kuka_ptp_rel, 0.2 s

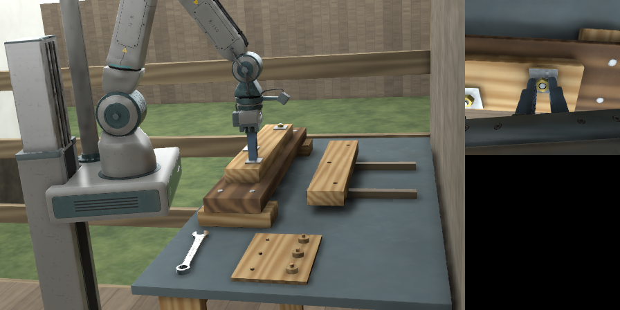R joints 2 11 -5 136 2 34 -2, 390 -37 134, -1 0 -100, -11 -99 0, 16. Torso joints 495. Base. Camera 403 -1550 553, -4 96 -27, 100 2 -8

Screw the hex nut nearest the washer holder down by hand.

PTP_REL {A1 -3.36, A2 0.13, A3 -3.94, A4 0.00, A5 1.89, A6 -0.05, A7 21.90}
GRIP(12.5)
